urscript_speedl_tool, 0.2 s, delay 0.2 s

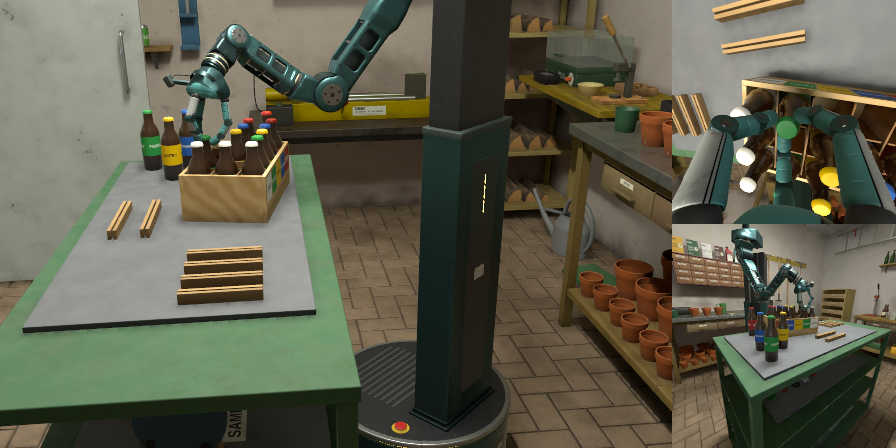R -312 379 1550, -14 97 -22, 49 26 84, 24, tips 0 -17 150, 19 11 152, -19 11 152. Base. Camera 1422, 0 36 93, 100 1 0

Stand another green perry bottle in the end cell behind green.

speedl(in_tool([0.002, -0.001, -0.001, 0.00, 0.00, 0.00]), a=5)
rq_move(203)
set_thumb([0.000, 0.000, 0.000])
set_index([0.007, 0.001, 0.000])
set_middle([-0.006, 0.006, 0.000])
set_base([0.000, 0.000, 0.00])
